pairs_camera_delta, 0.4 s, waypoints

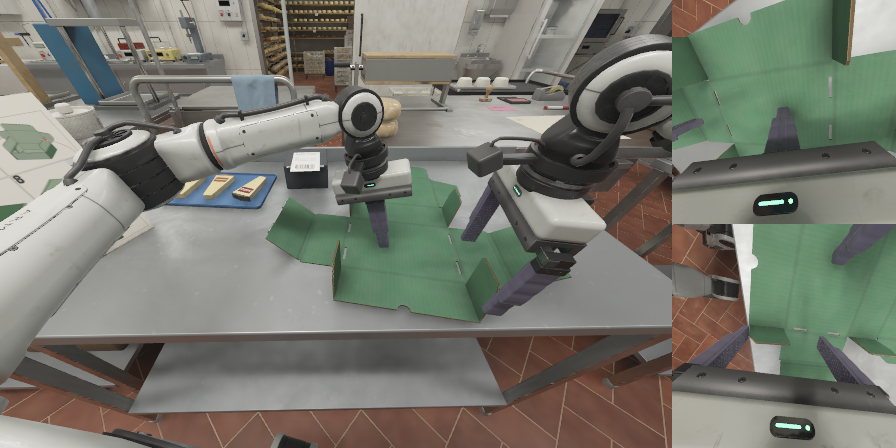R 237 70 366, 1 70 71, 16 -71 69, 128. L 101 34 475, 27 74 61, -95 10 31, 0. Base. Head 13 41. Camera 1173, 0 -75 -66

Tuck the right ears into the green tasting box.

R: position x=+10 y=-42 z=+3 rotation rx=-0.5 ry=-0.1 rz=+0.2 | L: position x=-2 y=+13 z=+12 rotation rx=-0.5 ry=-0.8 rz=+0.6 grip=+1 | base forward=+0 left=+0 turn_left=+0.0
